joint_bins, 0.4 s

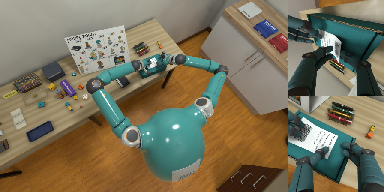R joints 81 78 -46 121 61 -62 120, 589 -192 864, 60 27 -75, 54 -83 14, 33, tips 0 -27 146, 12 24 147, -12 23 147. L joints 129 50 -98 101 82 -32 9, 580 -77 872, 35 -57 -74, -6 78 -62, 16, tips 0 18 146, 12 -15 147, -12 -15 146. Torso joints 353. Base. Camera 20 240 1877, 30 -19 -94, -36 -93 7

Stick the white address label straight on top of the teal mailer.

128 128 128 128 129 128 128 75 128 129 128 128 128 128 128 129 128 130 139 125 135 135 129 120 28 128 127 128 128 128 128 128 128 128 127 128 128 128
